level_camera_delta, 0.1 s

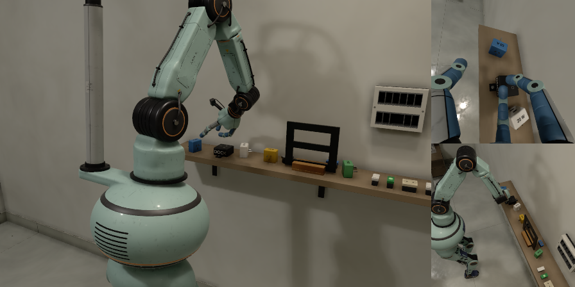R 8 417 1475, -40 67 63, 83 -3 56, 53, tips 0 -76 147, 12 7 147, -12 7 147. Base. Camera 533, 0 30 95, 100 1 0

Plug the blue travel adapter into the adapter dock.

R475514543495494495499i500500500m500500500 B500500500
